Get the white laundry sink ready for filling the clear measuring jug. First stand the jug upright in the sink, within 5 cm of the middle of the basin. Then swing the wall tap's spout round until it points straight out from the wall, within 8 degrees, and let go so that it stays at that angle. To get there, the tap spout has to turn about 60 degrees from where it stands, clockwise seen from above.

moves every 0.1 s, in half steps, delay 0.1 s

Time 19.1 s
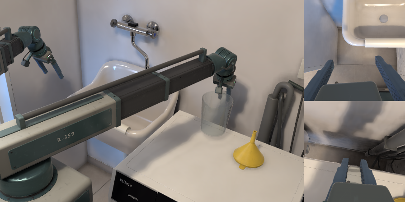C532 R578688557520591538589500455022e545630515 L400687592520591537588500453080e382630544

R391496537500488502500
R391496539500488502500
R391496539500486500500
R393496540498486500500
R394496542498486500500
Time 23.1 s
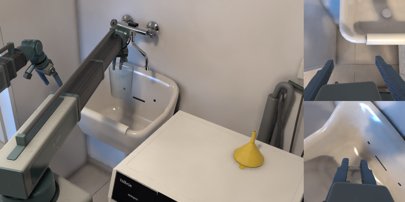C532 R465705643488591540596500528022e468647592 L400705592519591536588500453080e382647544

R502552498e499546504 L500554498e501546506
R499550496e498546502 L500552498e501546504
R499550496e500546502 L502552498e500546502
R500550498e500546502 L500550498e500546502
R500550498e501546504 L500550498e500546502
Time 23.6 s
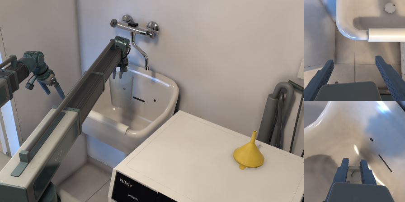C532 R465719643489591539596500528022e468660592 L400719592519591536588500453080e382660545

R500550498e500546502 L500552498e500546502
R502550498e500546502 L502552498e501546504
R502550498e501546504 L502552498e501546504
R501550496e500546502 L500552498e500546502
R499550496e500546502 L500552498e500546502
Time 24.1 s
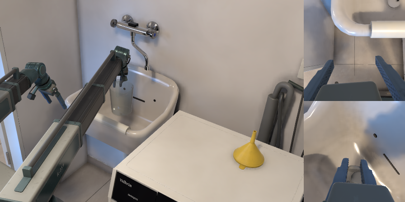C532 R465730642489591539596500528022e468672592 L400730592519591536588500453080e382672545

R500550498e500546502 L500552498e500546502
R500550498e501546504 L500550498e500546502
R500550498e501544504 L500552498e500544502
R502550498e500546502 L500550498e500546502
R502550498e500546502 L500550498e500546502
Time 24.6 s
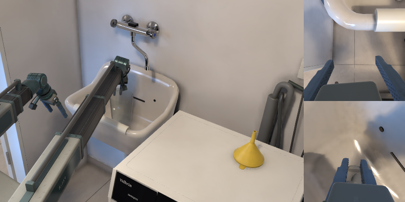C532 R465744642489591539596500528022e468685592 L400744592519591536588500453080e382685545

R502548498e500546502 L500550498e500546502
R500550498e500546502 L502552498e500546502
R500550498e500546502 L502550498e500546502
R500552498e498546502 L500552498e500546502
R500548498e500546502 L500550498e500546502
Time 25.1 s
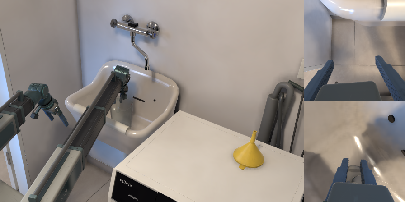C532 R465755643489591539596500528022e468697592 L400755592519591536588500453080e382697545

R500544498e502546498 L500546498e500546498
R501536496e503544493 L500538498e497544494
R501526496e501532496 L500526498e497532496
R500514498e500518500 L500514498e500518500
Re500508502 L502504498e500508500
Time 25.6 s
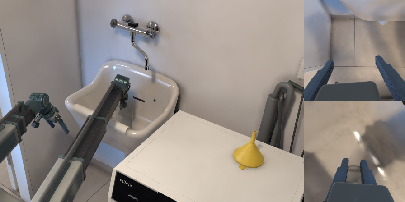C532 R465764642489591541596499528022e468707591 L400764592520591538588500453080e382707544

Le500504502
hold
hold
R499500496502500502534 L500500500
hold
hold
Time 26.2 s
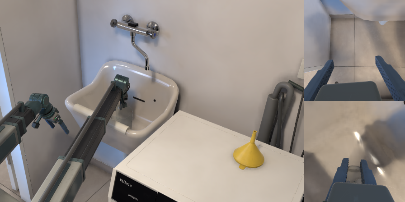C532 R465764643489591541596499528022e468707592 L400764592520590538588500453080e382707544

hold
hold
R500492498
hold
R502494498500500500500
hold
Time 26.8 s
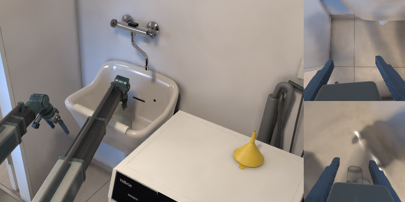C532 R465764642488591541596500528056e468707591 L400764592520591538588500453080e382707544

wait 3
R500490498 L500492498
R500484498e500488502 L500484498e500488500
R500474498e500480502 L500476498e500480500
R500468500e500472502 L502468498e500472500
R500460500e500464502 L502462498e500464500
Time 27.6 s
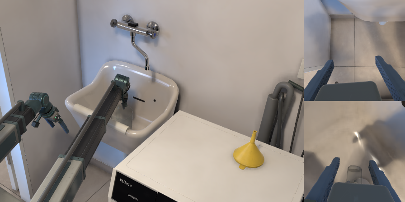C532 R465761642488591541596500528056e468703591 L400761592520591537588500453080e382703544

R500454498e500460500 L500454498e500460500
R500446498e502456498 L500448498e498456498
R500440498e501454496 L500442498e497454494
R500438498e503454493 L500438498e497454494
R500440498e503456495 L500440498e497456496
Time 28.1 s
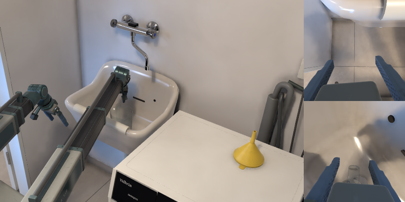C532 R465750642488590542596500528056e468692590 L400750592520590538588500453080e381692543

R502440498e502456498 L500440498e500456498
R502438498e502454498 L502440500e500454500
R500440498e502454500 L502440498e500454500
R500442500e500454502 L500442498e500454500
R500442500e500454502 L500442498e500454500
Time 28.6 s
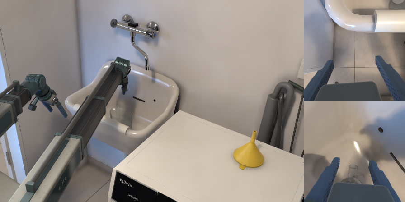C532 R465736642488590542596500528056e468679590 L400736592521590539588500453080e381679543

R500442498e500454500 L500442498e500454502
R499440496e502454498 L500442498e500454500
R500440498e502454498 L500442498e500454500
R500440498e502456500 L500442498e500456500
R502440498e502456500 L502440498e500456498
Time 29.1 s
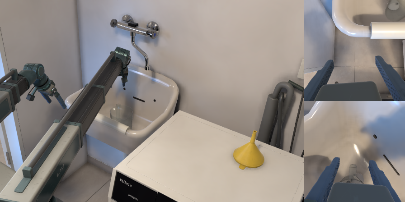C532 R465724642488590542596500528056e468667590 L400724592520590539588500453080e381667543

R502440498e502456498 L502440498e500456498
R500442498e500454502 L500442498e500454502
R500442498e500454502 L500442498e500454502
R500442498e500454500 L500442498e500454502
R500438498e502454498 L502440498e500454498
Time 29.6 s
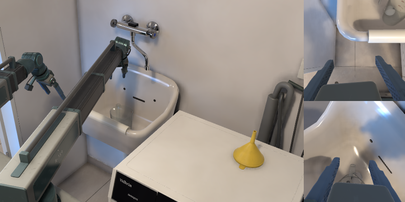C532 R465712642488590542596500528056e468654590 L400712592520590539588500453080e381654543

R500440498e502456498 L500440498e500456500
R500442498e502454500 L500442498e500454500
R502440498e502454500 L500442498e500454500
R500440498e502454498 L502440498e500454500
R500440498e502454500 L502440498e500454500
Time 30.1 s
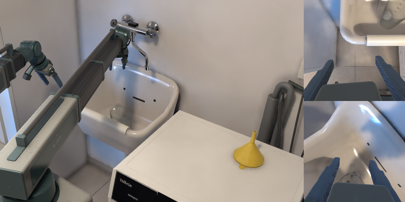C532 R465698642488590542596500528056e468642590 L400698592521590539588500453080e381642543

R500442498e500454502 L500442498e500454502
R502442498e500454500 L500444498e500454502
R500442498e502454500 L500442498e500454500
R500442498e502454500 L500442498e500454500
R500444498e500456500 L500446498e500456502
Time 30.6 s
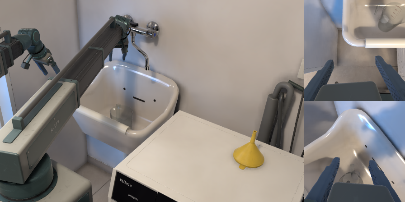C532 R465687643488590542596500528056e468629590 L400687592520590539588500453080e381629543

R500450498e501454504 L500450498e503454506
R500458498e499460506 L502458498e503460506
R499470496e501472504 L501470496e503472504
R501480496e500484500 L499480496e500484502
R502488498
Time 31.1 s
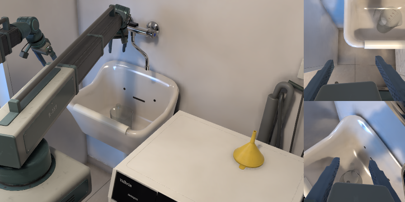C532 R465677642488591541596500528056e468620591 L400677592520591537588500453080e382620544

L500494498
R500496498
hold
hold
R510494476500498500500
R523494454500496500500
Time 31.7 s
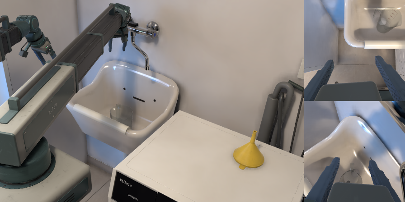C532 R465677641488591541596500528056e469620590 L399677592520591537588500453080e382620544

R535494429500494500500
R540496414500492500500
R545496407500492500500
R545496407500492500500
R545496407500490500500
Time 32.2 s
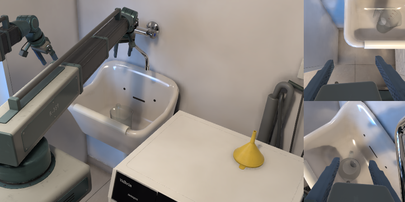C532 R475677623486591540594500534056e479620570 L400677592520591537588500453080e382620544

R545496407500490500500
R548496409500492500500
R552496414500492500500
R568496446500492500500
R586498481500492500500
